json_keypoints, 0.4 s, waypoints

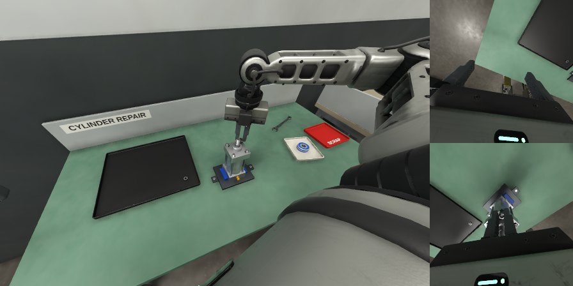R 352 -304 163, 0 0 -100, -70 -71 0, 12. L 395 257 253, 0 0 -100, 0 -100 0, 110. Base. Head -33 45. Camera 108 -44 477, 59 -39 -71, -54 -84 0
{"right": {"points": [351.2, -303.9, 283.1, 362.7, -292.3, 163.2, 340.3, -315.2, 163.1]}, "left": {"points": [394.9, 256.7, 372.6, 394.9, 191.7, 252.6, 394.8, 321.7, 252.6]}, "base": [0.0, 0.0, 0.000], "head": [-0.575, 0.784]}

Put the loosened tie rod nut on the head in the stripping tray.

{"right": {"points": [352.3, -300.7, 283.6, 352.3, -290.2, 163.6, 352.6, -310.2, 163.5]}, "left": {"points": [394.8, 256.8, 372.8, 394.9, 191.8, 252.8, 394.8, 321.8, 252.8]}, "head": [-0.573, 0.784]}
